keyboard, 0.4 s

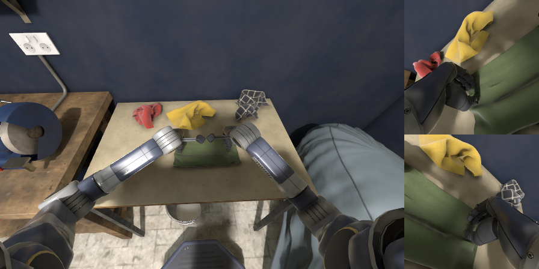R 111 583 428, 1 100 2, -6 -2 100, 19, tips 15 30 124, 21 64 126, 4 64 126, -13 65 122, -28 66 109. L -96 583 414, 0 100 3, 5 3 -100, 19, tips 15 -30 124, 21 -64 125, 4 -64 125, -13 -65 121, -28 -67 109. Base. Head -3 50. Camera 1402, 0 77 64, 100 0 0

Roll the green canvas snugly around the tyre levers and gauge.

R> f3 x1 L> f4 x1
